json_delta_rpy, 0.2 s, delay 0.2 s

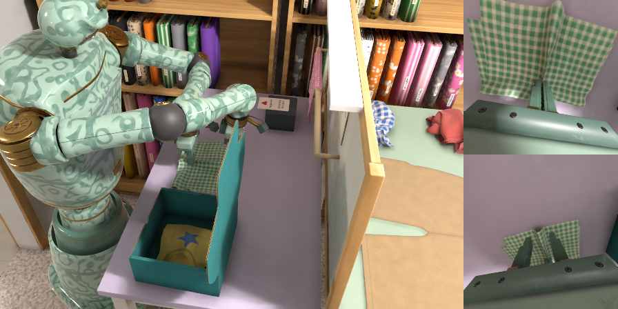R 502 103 85, -12 -1 -99, 0 -100 1, 35. L 367 105 28, 3 0 -100, 1 -100 0, 2. Base. Camera 663 -865 944, -12 74 -66, 99 16 0

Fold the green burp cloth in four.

{"left": {"position": {"x": -3.1, "y": 0.3, "z": 0.6}}}
